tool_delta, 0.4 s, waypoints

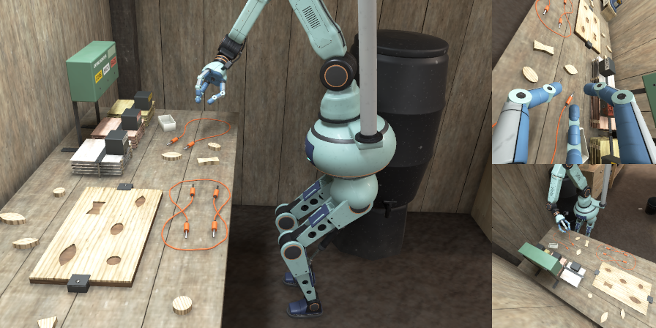R -134 550 1527, -35 53 -77, -93 -28 24, 37, tips 0 -29 147, 22 13 147, -22 13 147. Base. Camera 1529, 2 47 88, 100 -3 0

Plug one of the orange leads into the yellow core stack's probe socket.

R419523540495482492463t500518493i478487489m522487489
